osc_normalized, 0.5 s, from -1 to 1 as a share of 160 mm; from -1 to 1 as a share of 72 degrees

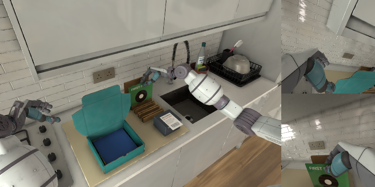R 965 13 184, 13 71 -69, 98 0 18, 0, tips 22 48 153, 29 68 155, 6 67 154. L 798 557 298, 17 -75 -64, -98 -22 0, 70, tips 21 -13 154, 30 -103 155, 6 -104 155. Camera 129 511 837, 69 -39 -60, -48 -88 2

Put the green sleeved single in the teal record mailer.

[-0.325, -0.009, 0.309, 0.009, -0.068, -0.002, 1.00, 0.000, 0.000, 0.000, 0.000, 0.000, 0.000, 0.000, 0.000, 0.000, 0.000, -0.001, 0.000, 0.000, 0.000, 0.000, -0.18, 0.000, 0.000, 0.000, 0.000, 0.000, 0.000, 0.000, 0.000, 0.000]
